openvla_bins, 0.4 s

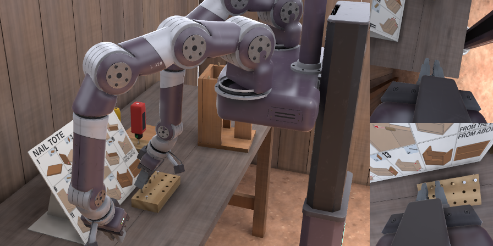R -134 183 1585, -40 75 52, 37 -39 84, 21. L -167 274 1248, 18 57 80, 93 16 -32, 13. Base. Camera 1663, 0 -91 -42

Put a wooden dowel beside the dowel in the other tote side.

128 134 130 128 128 128 58 128 128 128 128 128 128 34 128 128 128
